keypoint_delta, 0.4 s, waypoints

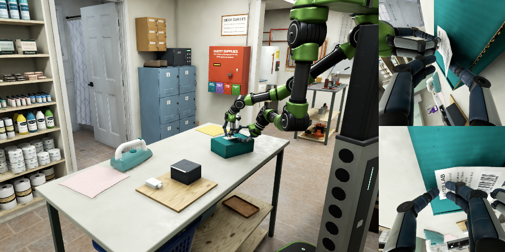R 260 563 1639, -14 97 -20, 54 -9 -84, 11, tips 0 -13 145, 12 15 147, -12 15 147. L 316 543 1562, -74 46 49, 26 87 -42, 23, tips 0 21 146, 12 -19 147, -12 -19 146. Base. Camera 671, 0 29 96, 100 0 0

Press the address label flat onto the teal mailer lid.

R501504499497501505505499492t500493503i500500500m500500500 L512500479500500500500500500t500499500i500500500m500501500 B500500500
